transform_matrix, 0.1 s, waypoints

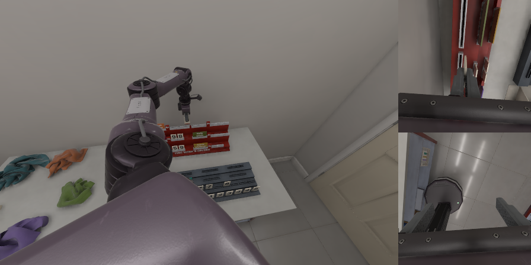R 398 -319 444, 0 0 -100, 0 -100 0, 110. L 394 675 269, 0 0 -100, -43 -90 0, 3. Base. Head 57 46. Camera 98 70 840, 37 58 -73, 84 -55 0
right matrix: 1.000 0.001 -0.002 0.398 0.001 -1.000 0.000 -0.319 -0.002 0.000 -1.000 0.444; gripper: 0.110
left matrix: 0.901 -0.433 0.002 0.394 -0.433 -0.901 0.001 0.675 0.001 -0.002 -1.000 0.269; gripper: 0.003
base: 0.000 0.000 0.000
head: 0.994 0.811

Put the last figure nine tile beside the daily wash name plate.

right matrix: 1.000 0.001 -0.001 0.398 0.001 -1.000 0.002 -0.320 -0.001 -0.002 -1.000 0.444
left matrix: 0.901 -0.434 -0.001 0.389 -0.434 -0.901 0.006 0.690 -0.004 -0.005 -1.000 0.267; gripper: 0.000
base: 0.000 0.000 -0.001
head: 0.992 0.811
